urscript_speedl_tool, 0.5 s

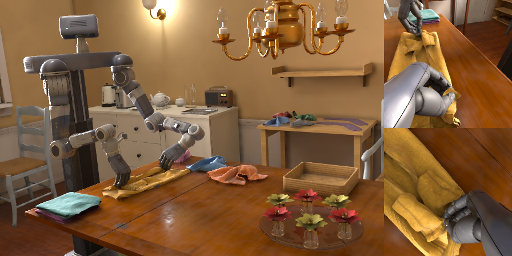R -365 557 1671, -31 91 27, 79 41 -47, 0, tips 16 56 118, 22 62 126, 3 53 123, -12 51 122, -28 53 110. L -184 559 1916, -46 80 37, 65 2 76, 0, tips 19 -49 120, 20 -63 126, 3 -56 124, -12 -53 122, -27 -54 109. Base. Camera 1362, -1 19 98, 100 7 0

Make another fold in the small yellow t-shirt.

speedl(in_tool([-0.001, 0.007, 0.010, 0.02, 0.01, 0.00]), a=5) # right
rq_move(255) # right
set_thumb([0.000, 0.000, 0.000]) # right
set_index([0.000, 0.000, 0.000]) # right
set_middle([0.000, 0.000, 0.000]) # right
set_ring([0.000, 0.000, 0.000]) # right
set_little([0.000, 0.000, 0.000]) # right
speedl(in_tool([-0.005, 0.001, 0.006, 0.00, 0.04, 0.00]), a=5) # left
rq_move(255) # left
set_thumb([0.000, 0.000, 0.000]) # left
set_index([0.000, 0.000, 0.000]) # left
set_middle([0.000, 0.000, 0.000]) # left
set_ring([0.000, 0.000, 0.000]) # left
set_little([0.000, 0.000, 0.000]) # left
set_base([0.000, 0.000, 0.000])
